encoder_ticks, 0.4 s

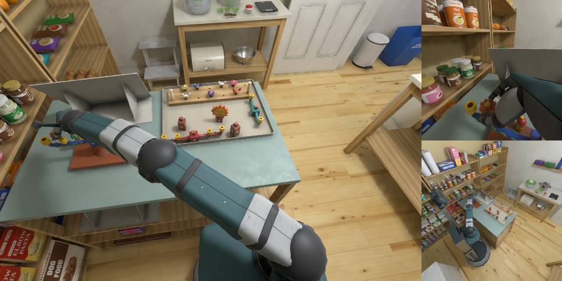R joints -59 71 37 16 58, 475 767 175, -19 68 -71, 96 28 1, 22, tips 15 21 125, 15 71 125, 7 45 64. Torso joints 687. Base. Head 0 54. Camera 13 173 768, 58 0 -81, 0 -100 0
1375,2853,2473,2233,2712,22,15,21,125,15,71,125,7,45,64,687,0,0,2048,2047,2668

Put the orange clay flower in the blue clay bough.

1375,2860,2474,2226,2712,7,16,28,124,16,64,124,7,45,63,687,0,0,2048,2047,2668
